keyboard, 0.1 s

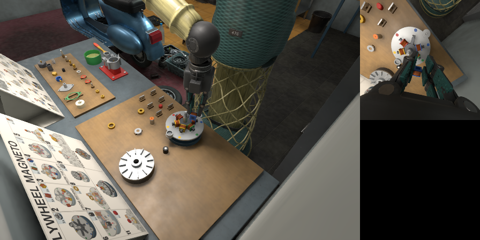R 69 491 509, 1 100 -2, 95 -2 -30, 21. Base. Camera 655, 2 74 67, 100 -3 0

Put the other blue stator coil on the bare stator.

> a1 f1 w24 x21
